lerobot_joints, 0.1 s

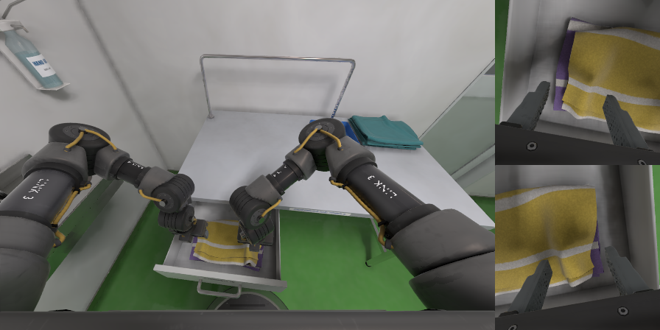R joints 84 -7 -120 117 -71 -23 40, 338 -27 761, 13 -2 -99, -11 -99 1, 66. L joints 84 24 -122 129 -66 -32 5, 365 194 761, 13 -1 -99, -10 -99 0, 66. Torso joints 706. Base. Head 0 47. Camera 130 0 1402, 68 0 -73, 0 -100 0
{"right_j1.pos": 84.4, "right_j2.pos": -7.2, "right_j3.pos": -119.7, "right_j4.pos": 116.9, "right_j5.pos": -71.3, "right_j6.pos": -23.2, "right_j7.pos": 39.8, "right_grip.pos": 60, "left_j1.pos": 84.4, "left_j2.pos": 24.5, "left_j3.pos": -122.3, "left_j4.pos": 128.9, "left_j5.pos": -65.8, "left_j6.pos": -32.3, "left_j7.pos": 4.8, "left_grip.pos": 60, "t1.pos": 706.4, "forward.pos": 0.0, "left.pos": 0.0, "turn_left.pos": 0.0, "pan.pos": -0.1, "tilt.pos": 47.1}

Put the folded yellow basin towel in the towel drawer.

{"right_j1.pos": 86.6, "right_j2.pos": -5.0, "right_j3.pos": -117.8, "right_j4.pos": 116.9, "right_j5.pos": -70.8, "right_j6.pos": -20.2, "right_j7.pos": 37.0, "right_grip.pos": 60, "left_j1.pos": 86.8, "left_j2.pos": 25.6, "left_j3.pos": -120.8, "left_j4.pos": 127.9, "left_j5.pos": -65.7, "left_j6.pos": -27.8, "left_j7.pos": 2.8, "left_grip.pos": 60, "t1.pos": 706.4, "forward.pos": 0.0, "left.pos": 0.0, "turn_left.pos": 0.0, "pan.pos": -0.2, "tilt.pos": 47.1}
